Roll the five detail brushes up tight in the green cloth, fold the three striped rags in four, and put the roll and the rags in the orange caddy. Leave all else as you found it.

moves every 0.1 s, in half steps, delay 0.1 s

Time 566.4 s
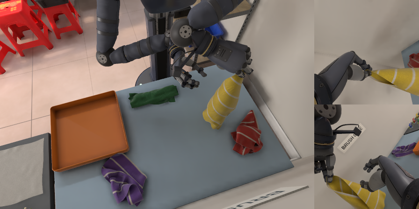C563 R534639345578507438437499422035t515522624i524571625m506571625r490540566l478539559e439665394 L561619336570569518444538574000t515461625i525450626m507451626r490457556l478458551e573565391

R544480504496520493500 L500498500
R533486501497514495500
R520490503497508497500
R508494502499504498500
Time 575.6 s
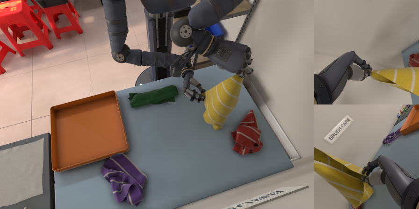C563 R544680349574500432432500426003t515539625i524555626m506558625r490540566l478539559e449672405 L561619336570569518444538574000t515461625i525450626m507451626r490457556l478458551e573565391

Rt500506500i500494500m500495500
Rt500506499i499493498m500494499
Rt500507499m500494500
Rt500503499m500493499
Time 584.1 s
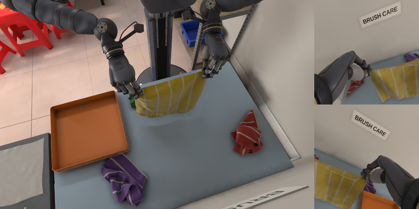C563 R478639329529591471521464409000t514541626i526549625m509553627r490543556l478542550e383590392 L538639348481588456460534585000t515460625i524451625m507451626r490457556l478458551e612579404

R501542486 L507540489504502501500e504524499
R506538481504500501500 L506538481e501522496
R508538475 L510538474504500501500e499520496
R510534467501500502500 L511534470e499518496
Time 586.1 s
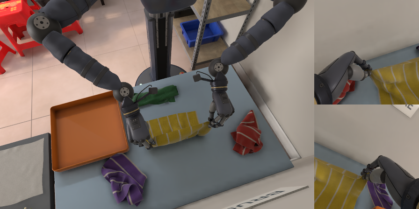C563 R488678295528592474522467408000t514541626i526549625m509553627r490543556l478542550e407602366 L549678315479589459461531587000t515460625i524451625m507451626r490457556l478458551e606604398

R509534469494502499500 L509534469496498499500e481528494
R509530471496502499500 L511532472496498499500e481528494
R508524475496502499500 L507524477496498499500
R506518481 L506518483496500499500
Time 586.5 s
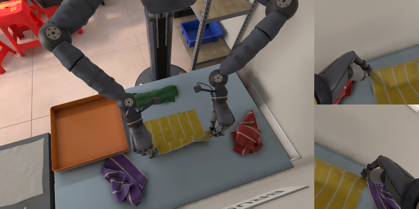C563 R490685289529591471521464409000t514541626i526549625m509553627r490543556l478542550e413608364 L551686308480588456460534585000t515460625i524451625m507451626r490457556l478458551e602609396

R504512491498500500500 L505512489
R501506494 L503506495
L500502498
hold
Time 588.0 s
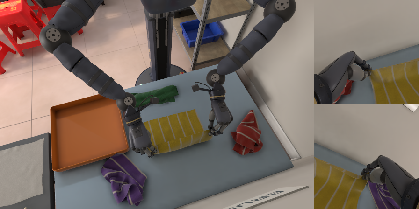C563 R488686292530590468520462410000t514541626i526549625m509553627r490543556l478542550e411612365 L550686311482586453460537584000t515460625i524451625m507451626r490457556l478458551e602612397

R484498535 L487498538e507498504
R485502538499500498500 L488502536498500500500e505502503
R485506538497500497500 L490506537496498499500e505508505
R487510538 L489510539e501514504
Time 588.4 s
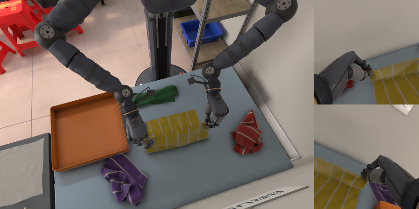C563 R485686299531589466519459411000t514541626i526549625m509553627r490543556l478542550e406611369 L547686319483586451459539583000t515460625i524451625m507451626r490457556l478458551e604612398

R490512537496500499500 L487512538498500500500e501514504
R490516537 L488516536496500499500e501520506
R490518535498500500500 L490520535e499522506
R488522532498502500500 L490522533498498500500
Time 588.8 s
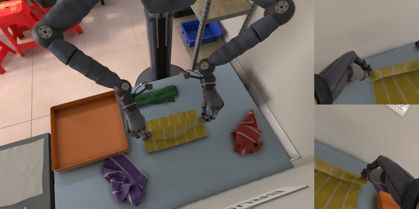C563 R483689307531588464518457411000t514541626i526549625m509553627r490543556l478542550e401614373 L545689327484584449459541581000t515460625i524451625m507451626r490457556l478458551e604616399

R490524533498502500500 L488524532498498500500e499534512
R490526533496500499500 L488524532e502542519
R491526531 L491526531498500500500e500538516
R491528531498500500500 L493528529496500499500
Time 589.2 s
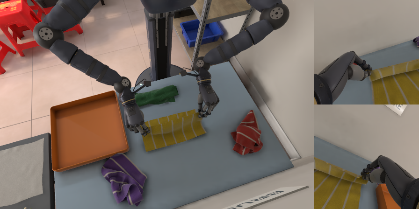C563 R480694314531587462517455412000t514541626i526549625m509553627r490543556l478542550e399617376 L543694334485584448458542580000t515460625i524451625m507451626r490457556l478458551e604623402

R491528529 L491528529
R492530527 L489530528
R492530525498500500500 L492530527
R493532523 L493532523
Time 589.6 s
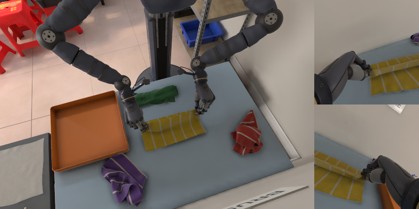C563 R478701320532587461517454413000t514541626i526549625m509553627r490543556l478542550e398620379 L541701340485583447458544580000t515460625i524451625m507451626r490457556l478458551e603629404

R493532523 L493532523e495540521
R494530519 L494530519
R496526518e506510499 L498528518
R497520514 L497520514498500500500
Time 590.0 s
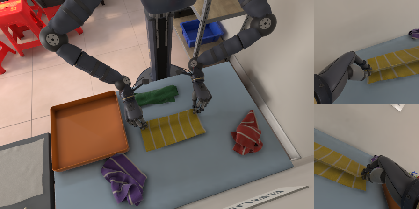C563 R477707325532586460517454413000t514541626i526549625m509553627r490543556l478542550e399624380 L539707344485583446458544580000t515460625i524451625m507451626r490457556l478458551e602636408

R496514509 L496514509
R497508505 L499508506
R500504502
hold
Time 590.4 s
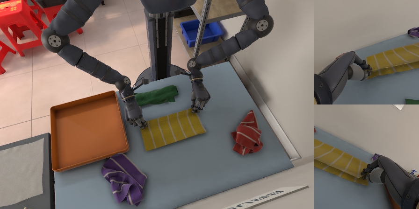C563 R476710327532586460517454413000t514541626i526549625m509553627r490543556l478542550e399626380 L539710346485583446458545579000t515460625i524451625m507451626r490457556l478458551e601639409

L500500500
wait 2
Rt502518494i496493497m497491495r500500501l500500501 Lt501484494i497506498m498507496r500500501l500500501
Rt502506497i499501500m498498497r500498503 Lt501494497i499496501m499498498r500500503l501501503
Rt501494498i499510500m499507498r500499505l501498504 Lt500505499i500489501m500489499r500502508l501502507
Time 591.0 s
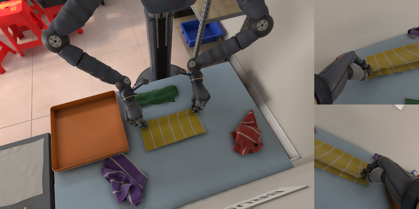C563 R476710327532586461517454413000t514541626i525549625m508553627r490543556l478542551e400626380 L539710346485583446458544579000t515460625i524451625m507451626r490457556l478458551e601639409

Rt502489499i498510500m499510499r500498506l501498505 Lt501509499i500487500m501486499r500501506l500502505
Rt501487499i499514500m499510500 Lt500511500i500488498m500487500r500501503l500501503
Rt500492500i499508500m499505500r500500502l500499503 Lt500507500i500493499m500493500r500500502l500500502
Ri500504500r500500502 Li500498500m500498501r500500502
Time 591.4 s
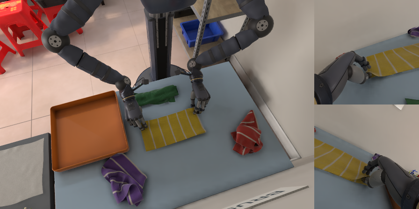C563 R476710327532586461517454413013t515533624i524559625m507562625r490541562l479540555e400626380 L539710346485583446458544579014t515467624i524439626m507438625r490459563l478461557e601639409

Rl500500502
Rr500499503l500500502 Lr500500502l500500501
Rr500500502 Lm500501500
Rl500500502 Lr500501501
Ll501500501
R500498502 L501500502
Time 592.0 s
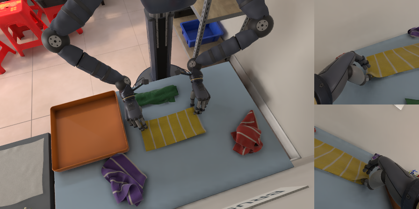C563 R476710327532586461517454413019t515530624i524564625m506564625r490541566l478539559e400626380 L539710346485583446458544579018t515470624i524437625m506437626r490460566l478461559e601639409

R497498503 L501500504
R494498507 L504498509
R491496512 L505496513
R488496516 L509496516
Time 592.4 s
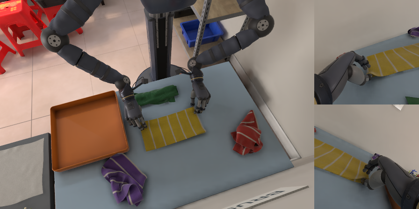C563 R476710328532586461517454413019t515530624i524564625m506564625r490541566l478539560e399626381 L539710347485583446458544579018t515470624i524437625m506437626r490460566l479461560e601639410

R486494517 L510496521
R486492517 L511494523
R486486515 L512490521
R489478514 L514484518e518486504
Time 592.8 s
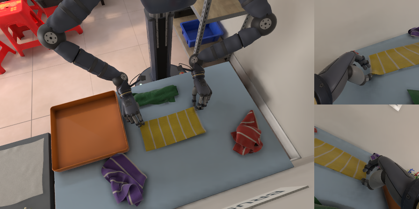C563 R473708332532586461517454413019t515530624i524564625m506564625r490541566l478539560e396624383 L541708352485583446458544579018t515470624i524437625m506437626r490460566l479461560e604639412

R488470509 L515474514e520480501
R490464506 L518468510e524478503
R495458503 L519464508e527476506
R498466501500498500500 L515470507
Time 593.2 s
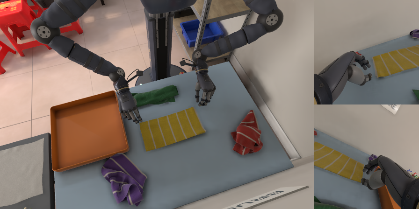C563 R470701333532586461517454413019t515530624i524564625m506564625r490541566l478539560e392620386 L545703355485583446458544579018t515470624i524437625m506437626r490460566l479461560e609635413

R500484500
hold
hold
R500500500
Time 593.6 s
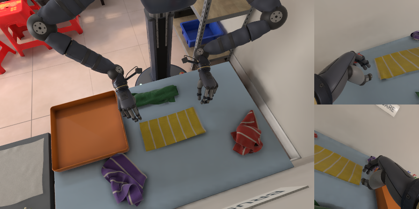C563 R470698333532586461518454413019t515530624i524564625m506564625r490541566l478539560e390617387 L546700355485583446458544579018t515470624i524437625m506437626r490460566l479461560e612632414

R502498500500498502500t500491500i500509500m500509500 L502498500500500498500t500503501i500496500m500496500
R504498499501494502500t500483500i500517500m500518500 L504496501
R507498496501488504500t500483500i500517500 L508494500503502497500t500503500i500497500m500497500
R510496492501482506500 L513490499503504495500
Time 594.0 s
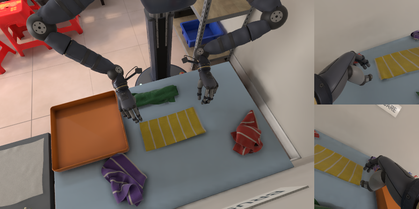C563 R471698333532587462521455413041t515519624i524575625m506575625r490541566l478539560e390617387 L547699356486583446459545580024t515472625i524433625m506433626r490460566l479461560e612632414

R514492491502474511500 L516486500502506492500
R519490490503468513500 L520484501502506492500
R521490488503466513500e505480487 L523482499504506493500
R522492487503466513500e508478481 L523482499504506491500
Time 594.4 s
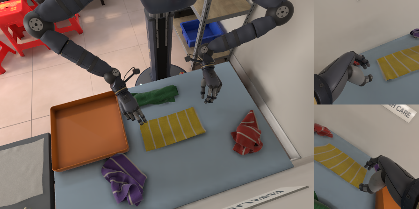C563 R474696331532590470542458419055t515512624i524582625m506581625r490541566l478539560e389614386 L551696355489585448465545582025t515473624i524433626m506433626r490460566l479461560e615628414

R522492487503466513500 L523484499504506491500
R521492488503466513500 L521484499504506491500
R523492489503466513500 L521482499502508490500
R523490489501466513500 L522482501502508490500
